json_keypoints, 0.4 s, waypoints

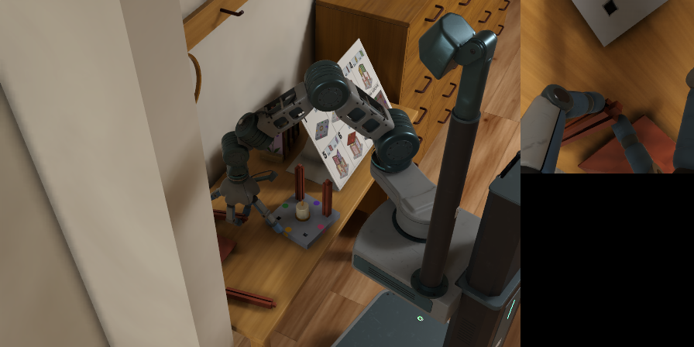R 489 246 860, 0 0 -100, -18 98 0, 18, tips 0 -17 157, 121 0 141, 0 20 157, -120 0 142. Base. Camera -423 1075 2224, 51 -51 -70, -74 -67 -6
{"arm": {"points": [488.4, 246.2, 980.3, 492.3, 227.6, 860.3, 485.5, 264.8, 860.3], "thumb": [0.0, -17.2, 157.3], "index": [120.7, 0.0, 141.2], "middle": [0.0, 19.6, 157.2], "ring": [-120.2, 0.0, 141.6]}, "base": [0.0, 0.0, 0.000]}

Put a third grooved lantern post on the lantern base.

{"arm": {"points": [512.1, 250.9, 1055.3, 515.6, 233.4, 935.4, 509.3, 268.1, 935.3], "thumb": [0.0, -16.2, 156.9], "index": [121.1, 0.0, 139.9], "middle": [0.0, 18.5, 156.4], "ring": [-121.5, 0.0, 140.4]}}
